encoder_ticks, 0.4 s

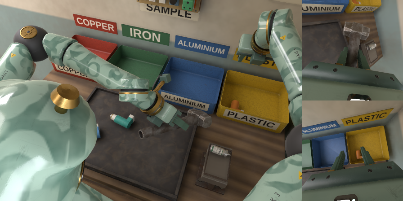R joints 119 26 -100 57 -110 81 -2, 734 -222 246, 51 8 -86, 17 -99 1, 49. L joints 114 17 -106 110 -122 48 72, 482 -95 130, 31 -58 -76, -43 -79 43, 30. Torso joints 264. Base. Camera 86 -189 711, 58 29 -76, 45 -89 0
3401,2349,914,2693,794,2974,2025,49,3350,2238,847,3294,662,2593,2868,30,264,0,0,2048

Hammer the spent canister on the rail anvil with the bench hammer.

3401,2350,914,2695,793,2974,2026,49,3276,2293,928,3218,1008,2519,2493,0,265,0,0,2048
